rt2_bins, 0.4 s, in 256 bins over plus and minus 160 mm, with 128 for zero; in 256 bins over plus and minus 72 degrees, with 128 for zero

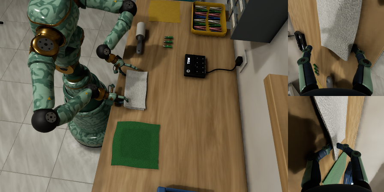R 354 -209 26, 86 8 -50, 49 6 87, 3, tips 0 -9 95, 0 4 95. L 341 -45 37, 67 -5 -74, -74 -3 -67, 77, tips 0 38 99, 0 -49 97. Camera 497 -662 920, -6 48 -87, 99 13 0

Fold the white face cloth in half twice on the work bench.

0 130 142 145 76 118 135 255 128 128 128 128 128 128 106 137 146 124 138 124 0 128 128 128 128 128 128
